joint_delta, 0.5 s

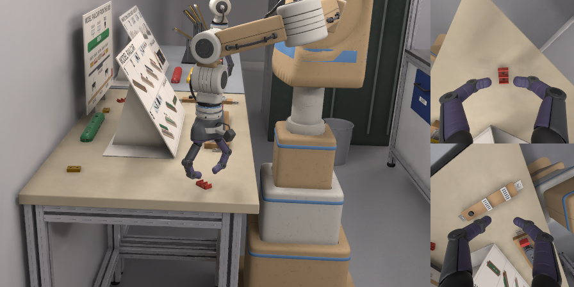R joints 110 24 -109 127 -71 8 42, 297 -179 107, -1 0 -100, -86 51 0, 40, tips 0 -28 146, 0 28 147. L joints 105 78 -122 97 -71 1 -29, 298 530 28, -1 -1 -100, 73 68 -1, 35, tips 0 26 130, 0 -25 131. Torso joints 530. Base. Camera 256 1734 548, 2 -94 -34, -100 -4 4

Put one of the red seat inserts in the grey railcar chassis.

R500500500500500500500499t500500500 L498499500489501501494501i500500500 B500500500
